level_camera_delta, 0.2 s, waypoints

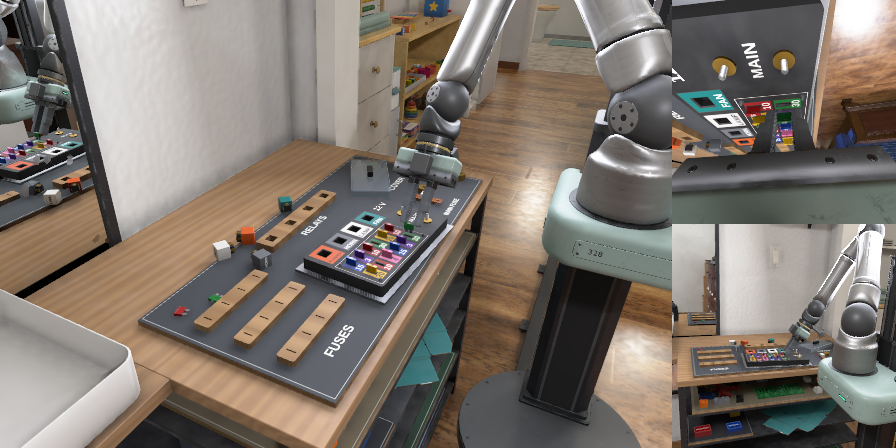R 140 450 816, -28 84 -46, 84 -1 -54, 17. Base. Camera 521, 0 49 87, 100 0 0

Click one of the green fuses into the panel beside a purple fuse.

R500502500500500500483 B500500500
